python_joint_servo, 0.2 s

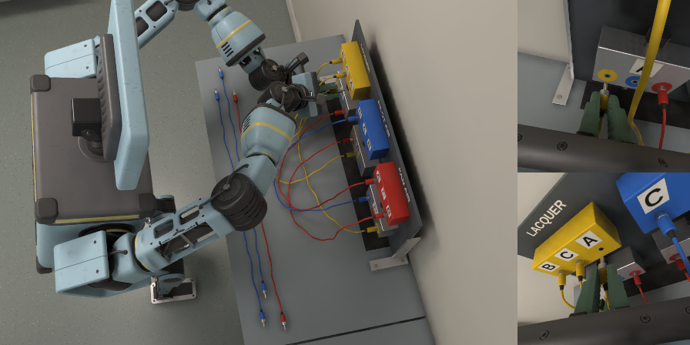R joints 133 -6 -115 73 57 -48 -64, 662 129 244, 81 26 -53, 0 -90 -44, 11. L joints 123 39 -122 101 32 -50 -85, 660 222 110, 80 0 -60, 0 -100 0, 11. Torso joints 445. Base. Camera 375 -564 1553, 3 36 -93, 98 -18 -3
right.servo_j([2.314, -0.098, -2.007, 1.267, 0.990, -0.844, -1.111])
right.gripper.move(0.011)
left.servo_j([2.155, 0.679, -2.138, 1.763, 0.558, -0.880, -1.478])
left.gripper.move(0.011)
torso.move(0.445)
base.move(0.000, 0.000, 0.000)

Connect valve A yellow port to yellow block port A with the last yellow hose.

right.gripper.move(0.000)
left.gripper.move(0.000)
